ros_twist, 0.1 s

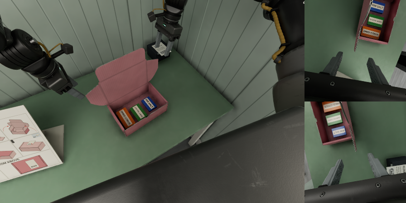R 614 -256 258, -6 25 -97, 97 26 1, 60. L 511 125 257, 7 -25 -97, -96 -26 -1, 60. Base. Head -20 58. Camera 115 -24 686, 50 -18 -85, -35 -94 0

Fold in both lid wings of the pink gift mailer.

right_twist: {linear: {x: -0.020, y: 0.111, z: -0.141}, angular: {x: 0.00, y: 0.00, z: 0.00}}
right_gripper: {position: 0.056}
left_twist: {linear: {x: 0.015, y: -0.083, z: -0.140}, angular: {x: 0.00, y: 0.00, z: 0.00}}
left_gripper: {position: 0.056}
cmd_vel: {linear: {x: 0.000, y: 0.000}, angular: {z: 0.00}}
head: {pan: 0.00, tilt: 0.00}
